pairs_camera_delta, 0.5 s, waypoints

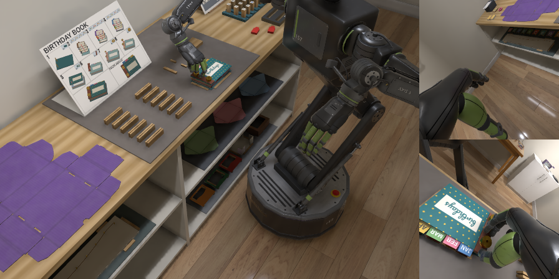R -55 -285 1828, 1 69 72, 82 41 -41, 33, tips 15 23 124, 23 71 125, 6 71 125, -10 41 65, -22 40 59. L 306 -3 1221, 1 68 73, 84 -40 36, 96, tips 15 12 123, 21 -106 124, 4 -106 125, -13 -107 122, -28 -104 102. Base. Camera 1990, -2 -69 -73

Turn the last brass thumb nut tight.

R: position x=+0 y=+1 z=-1 rotation rx=-0.6 ry=-46.7 rz=-48.9 grip=+1 thumb thumb_x=+0 thumb_y=+0 thumb_z=+0 index index_x=+0 index_y=+0 index_z=+0 middle middle_x=+0 middle_y=+0 middle_z=+0 ring ring_x=+0 ring_y=+0 ring_z=+0 little little_x=+1 little_y=+0 little_z=+0 | L: position x=+0 y=+0 z=+0 | base forward=+0 left=+0 turn_left=+0.0
